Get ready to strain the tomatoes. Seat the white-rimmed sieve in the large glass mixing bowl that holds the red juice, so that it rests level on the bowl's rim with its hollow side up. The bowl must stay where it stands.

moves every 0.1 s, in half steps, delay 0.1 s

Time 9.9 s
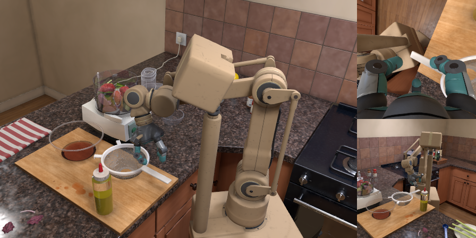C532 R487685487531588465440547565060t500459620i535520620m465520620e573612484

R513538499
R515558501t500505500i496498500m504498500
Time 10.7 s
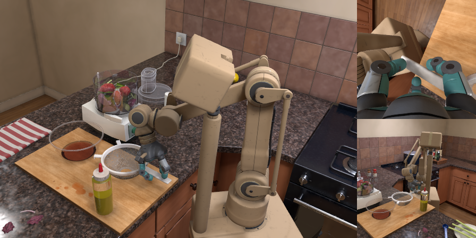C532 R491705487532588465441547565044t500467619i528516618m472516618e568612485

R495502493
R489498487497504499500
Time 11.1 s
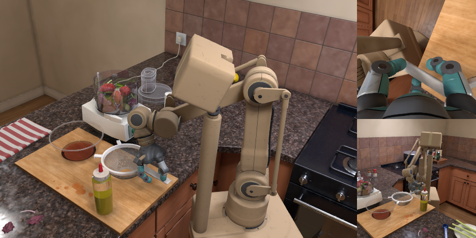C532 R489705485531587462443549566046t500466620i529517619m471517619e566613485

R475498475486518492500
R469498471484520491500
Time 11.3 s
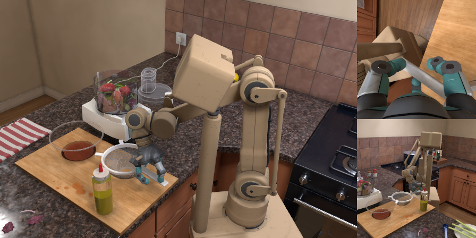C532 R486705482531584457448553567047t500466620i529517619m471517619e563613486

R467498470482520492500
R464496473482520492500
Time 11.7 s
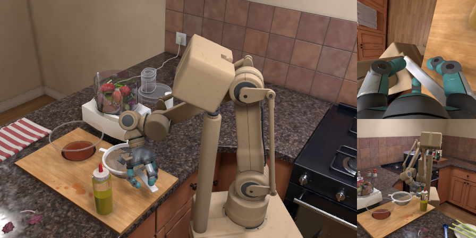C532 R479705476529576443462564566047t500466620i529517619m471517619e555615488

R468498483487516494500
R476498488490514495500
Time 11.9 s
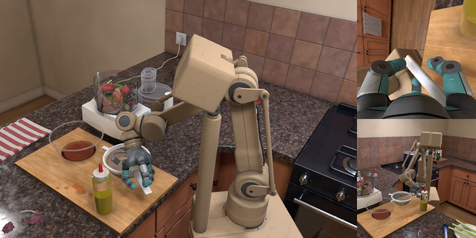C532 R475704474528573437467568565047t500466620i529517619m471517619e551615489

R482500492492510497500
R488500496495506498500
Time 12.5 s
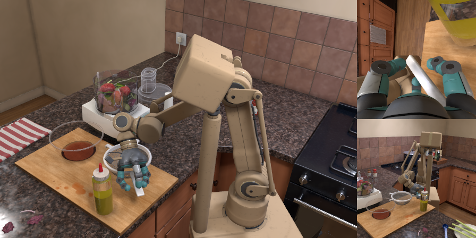C532 R472704473525569432472572563047t500466620i529517619m471517619e549616489

R505508509500504496500
R505514509500506496500
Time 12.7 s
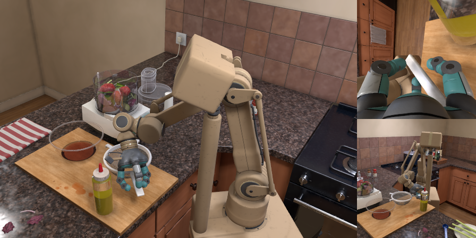C532 R472705474525569432473572564047t500466620i529517619m471517619e548616489

R505516507501504497500t500502500i499499500m501499500
R501514504t500502499i498499499m502499499
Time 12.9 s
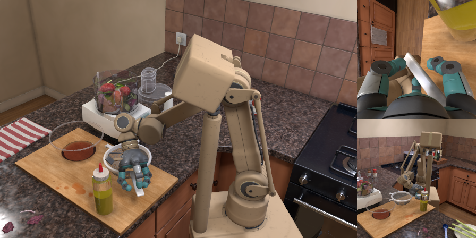C532 R473707475525569432476572565047t500466620i529517619m471517619e547617490

R501508502t500505498i495497498m505497498
Rt500501500i500500501m500500501
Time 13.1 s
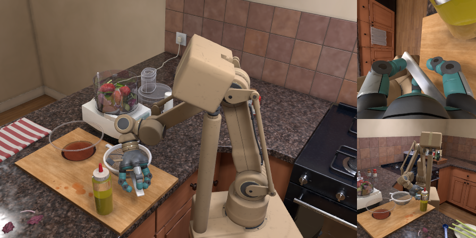C532 R473708475525569432476572565043t500468619i528516619m472516619e547617490

Rt500502499i498499499m502499499
Rt500499501i501501501m499501501
Rt500503500i497498500m503498500
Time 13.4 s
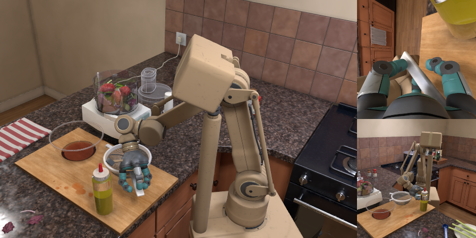C532 R473708475525569432476572565041t500469619i527516619m473516619e547617490

Rt500503501
Rt500504500
Rt500504500i496498500m504498500
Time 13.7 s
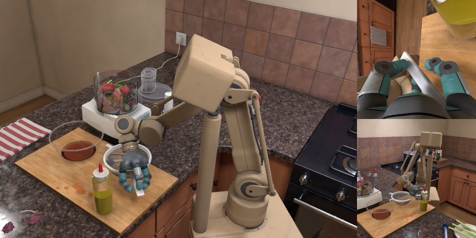C532 R473708475525569432476572565036t500472620i525514619m475514619e547617490

Rt500505500i496498500m504498500
Ri496498500m504498500
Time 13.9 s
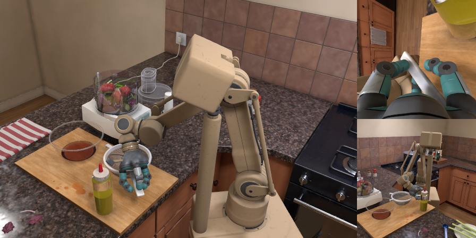C532 R473708475525569432476572565032t500474619i523513619m477513619e547617490

Rt500505500i496498500m504498500
Rt500505500i496498500m504498500
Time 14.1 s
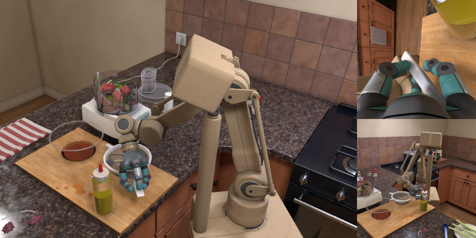C532 R473708475525569432476572565028t500477620i521512619m479512619e547617490

Rt500505500i495497502m505497502
Rt500502500i495497503m506497503
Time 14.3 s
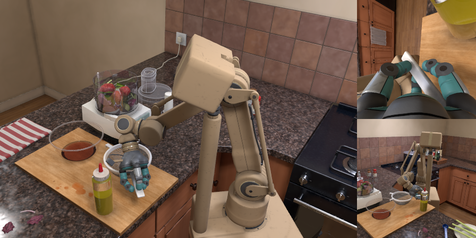C532 R473708475525569432476572565024t500479620i520512621m480512620e547617490

Rt500502499i497498498m505497500
Rt500503497i494496493m506496493
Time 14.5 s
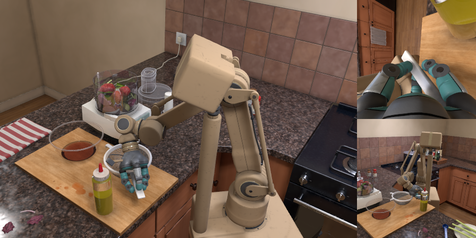C532 R473708475525569432476572565023t500480620i520511623m481511623e547617490

Rt500506495i491495490m509495489
Rt500506496
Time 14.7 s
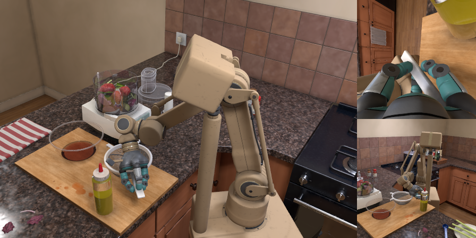C532 R473708475525569432476572565019t500481618i518510620m482510620e547617490

R501492502502502499500i493496494m507496493
R501482502
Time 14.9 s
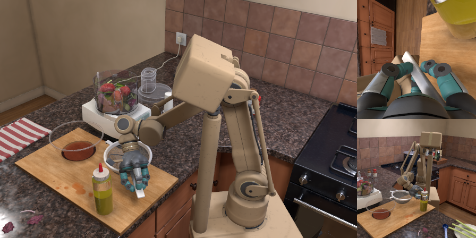C532 R473708475525569432476572565019t500481618i518510619m482510619e547617490

R499468503500500500500i493496495m507496495
R498458505
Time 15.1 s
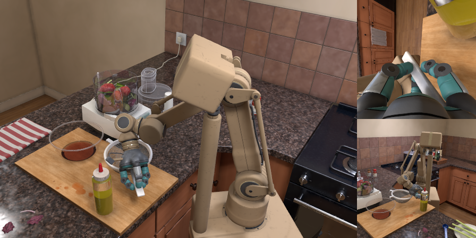C532 R473706475525569432477572565019t500482618i518510619m482510619e548616490

R498460507
R500468504
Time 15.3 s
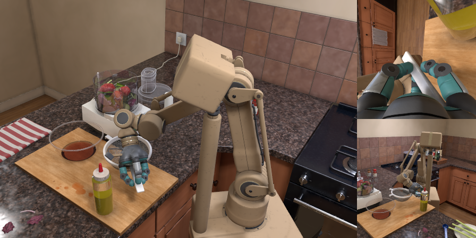C532 R473701476525569432477573565019t500482618i518510619m482510619e551616490

R499480503
hold
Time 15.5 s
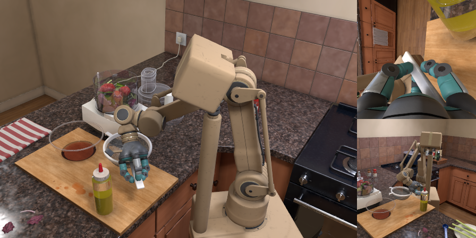C532 R473698476525569432477572565019t500482618i518510619m482510619e552615489

hold
hold
R497482503500502500500
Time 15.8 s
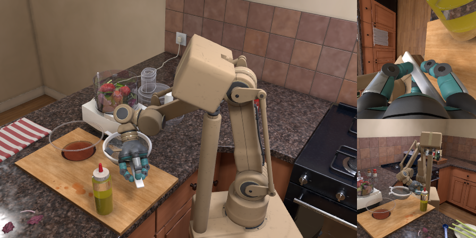C532 R473698476525569432477573565019t500482618i518510619m482510619e552615489

R490462508500506500500
R476442516498508501500
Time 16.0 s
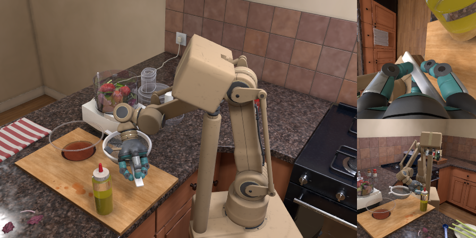C532 R472695477524569431478573565019t500482618i518510619m482510619e553615489

R460432520497510499500
R441430521496512500500
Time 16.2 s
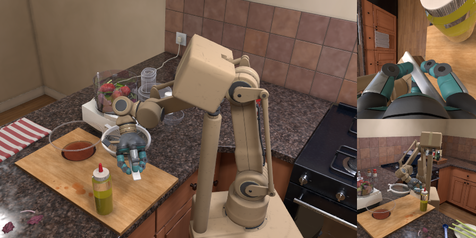C532 R469689478522568430479573565019t500482618i518510619m482510619e554615489

R430432523496512500500
R420438525496512500500
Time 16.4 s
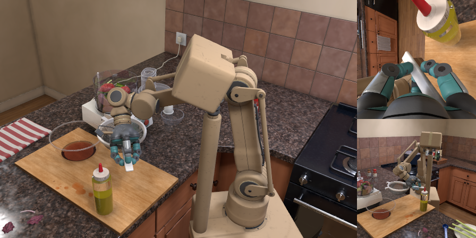C532 R460680481519566428483575564019t500482618i518510619m482510619e550616491

R413446525497512499500t500506497i494496496m506496495
R408454523497512499500
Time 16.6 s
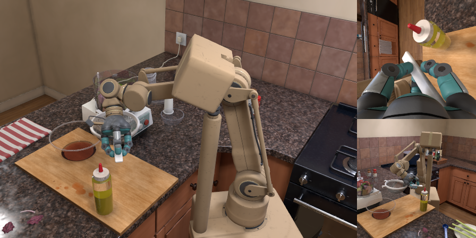C532 R454676483517566426486575564019t500482618i518510619m482510619e547617492

R406460523496510501500
R404468524496510501500
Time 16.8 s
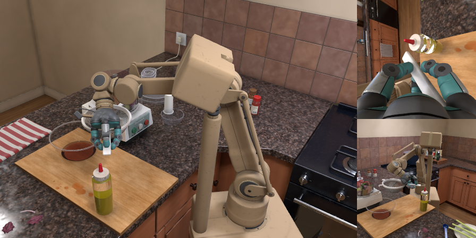C532 R442670486514565425489576564020t500482618i518511619m482511619e537621495

R402474525496510501500
R401486526496510500500
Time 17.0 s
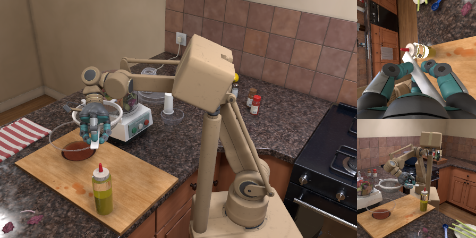C532 R432667489511564424491577563020t500482618i518511619m482511619e529626498

R399500528497510499500
R405522531498508501500
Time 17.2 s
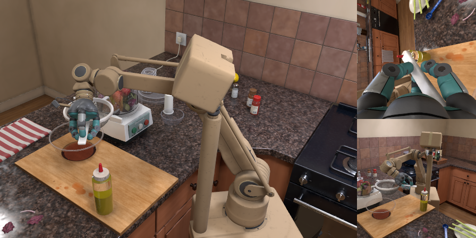C532 R421667492509562422494578562020t500482618i518511619m482511619e520632501

R416546528499506503500
R442572522
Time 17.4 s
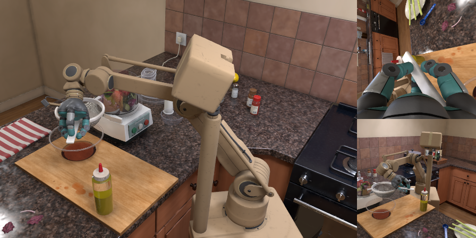C532 R414670494508562422494578562020t500482618i518511619m482511619e516636502

R466590517500502500500
R487590510
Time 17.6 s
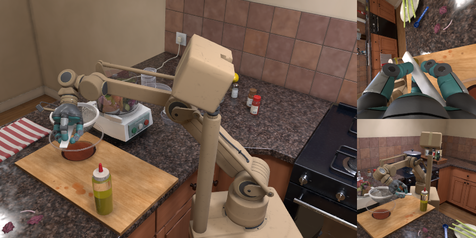C532 R408681497507562421495579561020t500482618i518511619m482511619e508645505

R496582506
R501566502
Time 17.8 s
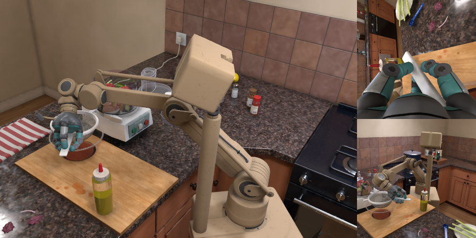C532 R407689497507561421495579561020t500482618i518511619m482511619e507646506

R501552502
R500538500t500506496m506496496
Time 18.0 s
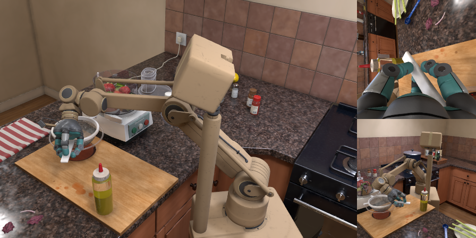C532 R408694498507561421495579561020t500482618i518511619m482511619e507647506

R500526500
R502516499
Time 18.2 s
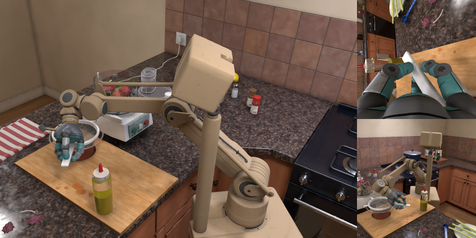C532 R407698498507561421495579561019t500482618i518511619m481511619e506648506

R502510499
hold
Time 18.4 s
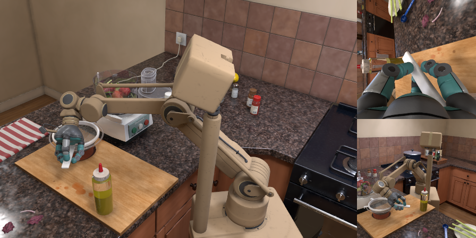C532 R408699498507562422495579562019t500482618i518511619m482511619e506648506

hold
R500502500
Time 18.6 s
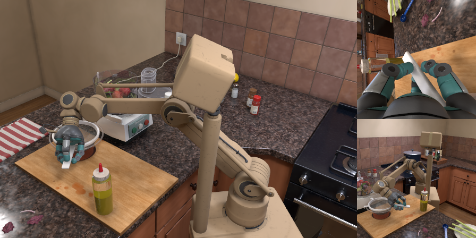C532 R408699498507562422495578562019t500482618i518511619m482511619e506648506

hold
R500500500500500500500
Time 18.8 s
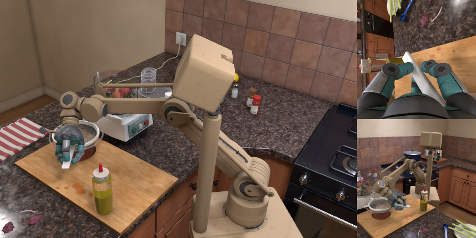C532 R408700498507562422495578562019t500482618i518511619m482511619e506648506

hold
hold
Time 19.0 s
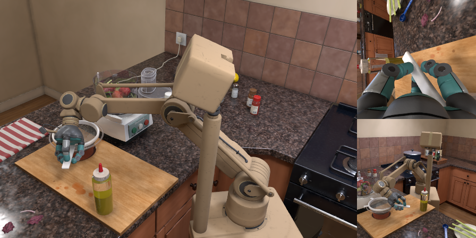C532 R407700498507563423495578563019t500482618i518511619m482511619e506648506

hold
R500500500500500500500
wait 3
Ri494497496
Rt500503498i497499498m503498498
Rt500499500i500500499m499500500
Ri501500500
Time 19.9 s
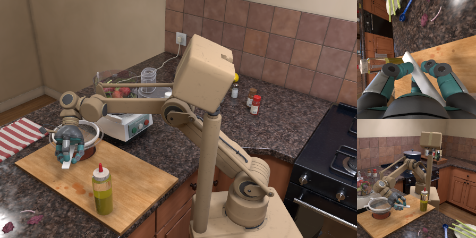C532 R407700498507563423495578563020t500482618i519511619m481511619e506648506

Rt500499500
Rt500499500i501500500m499500500
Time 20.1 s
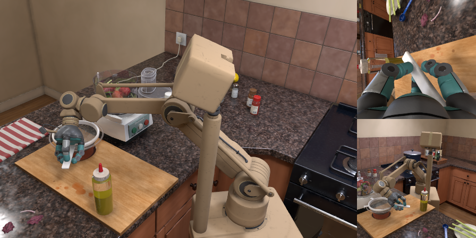C532 R407700498507563423495577563022t500481618i520511619m480511620e506648506

Rt500498500i502501500m498501500
Rt500494501i505503500m495503500
Rt500487501i508504500m492504500
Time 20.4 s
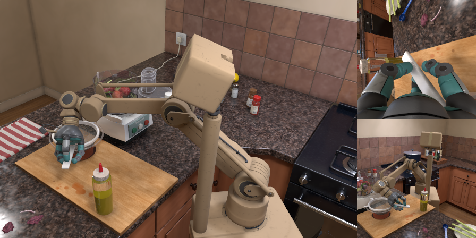C532 R407700498507563423495577563025t500479618i521512619m479512620e506648506

Rt500483501i509505500m491505500
Rt500487501
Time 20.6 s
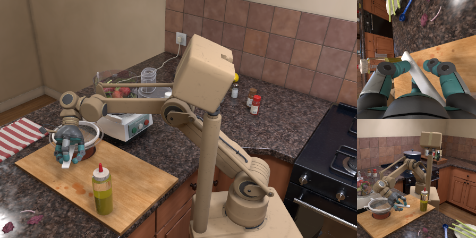C532 R407700498507563423495577563038t500470619i525515619m475515619e506648506

Rt500495501
hold
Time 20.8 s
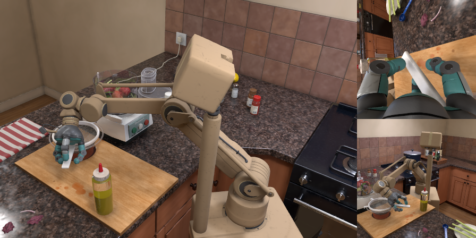C532 R407700498507563423495577563047t500464619i528516619m471517619e506648506

R502492499t500498500i505503500m496503500
R502482499497500499500t500494500i507504500m493504500
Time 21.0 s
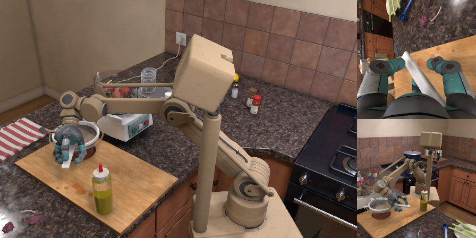C532 R407699498507563423495578563049t500464619i530517619m470517619e506648506

R503462501496500500500t500490500i509505500m491505500
R503442503t500489500i510506500m489506500
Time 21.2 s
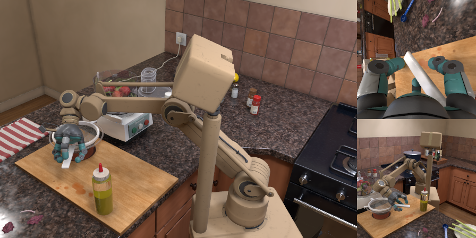C532 R408696498507562422495578562058t500460619i534520619m466520620e506647506

R509424507t500488500i511506500m489506500
R516412513t500491500i509505500m491505500
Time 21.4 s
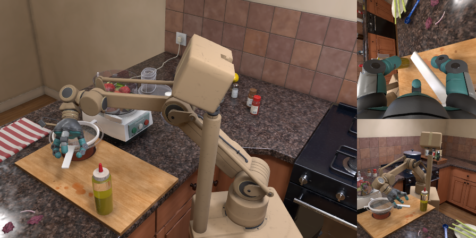C532 R408690498507562422495579562068t500455619i538522619m462522620e507647506

R528412521
R539418530
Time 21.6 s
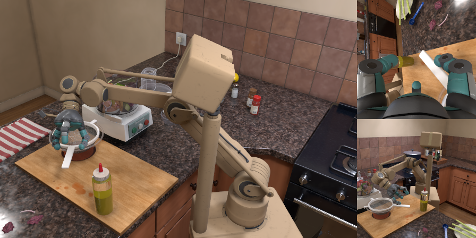C532 R410681500507562422495579562080t500449619i543525619m457525620e508645506

R546436536
R546456536
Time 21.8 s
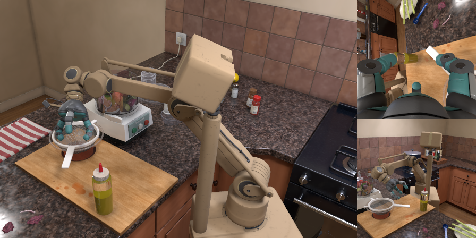C532 R415672504507562422495579562083t500448619i545526619m455526620e513640507

R537478529
R528490521
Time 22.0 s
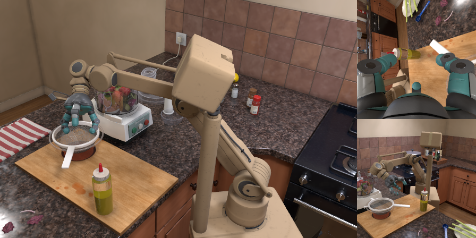C532 R419669507506562422495579562084t500448619i545526619m455526620e515639508

R516496513
hold
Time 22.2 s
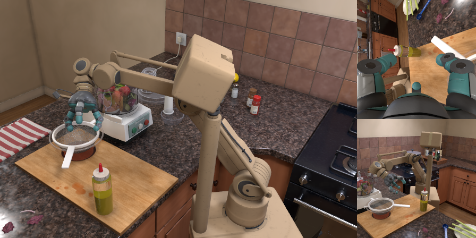C532 R421669509507562422495579561084t500448619i545526619m455526620e517637508

hold
hold
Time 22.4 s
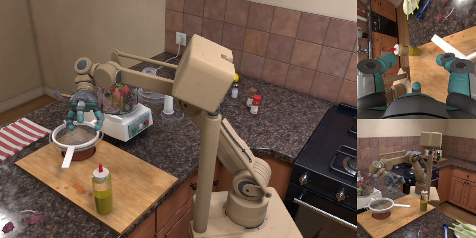C532 R421669509507562422495579561084t500448619i545526619m455526620e518636508

hold
hold
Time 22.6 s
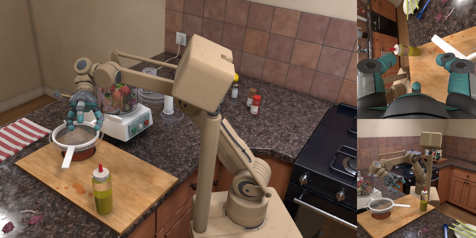C532 R421669509507562422495579561084t500448619i545526619m455526620e518636508

hold
hold
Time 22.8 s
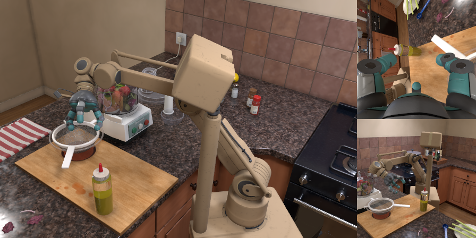C532 R421669509507562422495579561084t500448619i545526619m455526620e518636508

hold
hold
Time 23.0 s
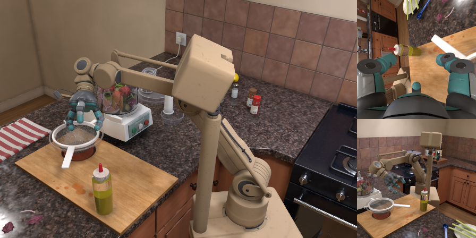C532 R421669509507562422495579561084t500448619i545526619m455526620e518636508

hold
R502498499
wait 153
done
